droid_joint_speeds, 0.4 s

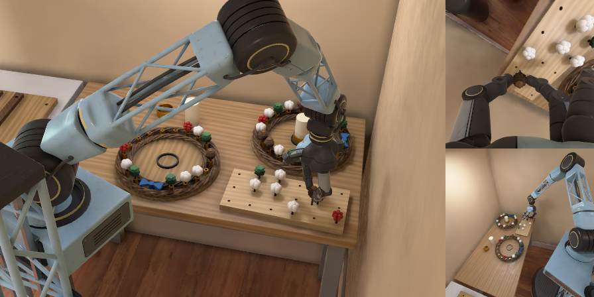R joints 54 52 33 102 -42 39 -50, 641 -333 128, 0 0 -100, 61 80 0, 23, tips 0 -25 175, 30 119 162, 0 22 177, -30 119 162. Torso joints 622. Base. Camera -499 -821 1271, 63 44 -64, 57 -82 1

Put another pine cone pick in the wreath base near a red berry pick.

[-0.24, -0.17, 0.06, 0.22, 0.02, -0.02, 0.36, 0.95, 0.000, 0.016, -0.005, 0.000, -0.028, 0.018, 0.000, -0.020, -0.012, 0.000, -0.028, 0.018, 0.003, 0.000, 0.000, 0.000]
